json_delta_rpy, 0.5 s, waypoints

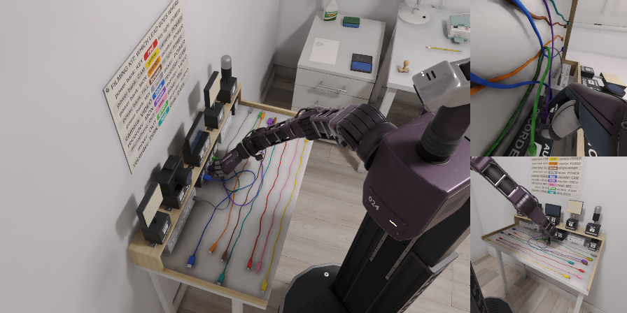R 249 -586 823, 54 -63 -56, 77 64 1, 15, tips 13 20 104, 13 59 105, 6 36 61, -8 34 53, -18 34 48. Base. Camera 661 236 2048, -32 -53 -78, -85 52 0

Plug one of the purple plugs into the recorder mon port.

{"arm": {"position": {"x": -8.7, "y": 11.2, "z": -2.2}, "rotation": {"roll": 0.3, "pitch": 1.2, "yaw": 0.0}, "grip": 0.18, "thumb": {"thumb_x": -0.2, "thumb_y": -0.2, "thumb_z": 0.1}, "index": {"index_x": 0.1, "index_y": 0.1, "index_z": 0.4}, "middle": {"middle_x": 0.1, "middle_y": 0.3, "middle_z": 0.4}, "ring": {"ring_x": 0.0, "ring_y": 0.0, "ring_z": 2.0}, "little": {"little_x": 0.9, "little_y": -0.1, "little_z": 1.6}}, "base": {"forward": -0.1, "left": -0.1, "turn_left": 0.0}}
